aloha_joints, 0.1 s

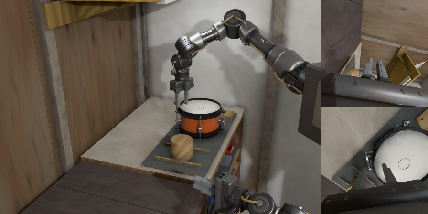R joints -23 121 -6 89 -59 28 -5, 392 -667 175, 0 -1 -100, -96 -30 0, 44. L joints 45 24 -53 100 -17 -9 142, 617 -35 190, 51 -86 -2, 1 -1 100, 14. Torso joints 691. Camera 1016 765 821, -31 -87 -39, -94 35 -3
[0.783, 0.414, -0.930, 1.739, -0.290, -0.153, 2.484, 0.12, -0.399, 2.108, -0.097, 1.548, -1.030, 0.496, -0.095, 0.40, 0.691]

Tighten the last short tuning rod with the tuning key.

[0.782, 0.416, -0.930, 1.745, -0.289, -0.155, 2.484, 0.12, -0.506, 2.137, -0.069, 1.412, -1.000, 0.578, -0.153, 0.27, 0.691]
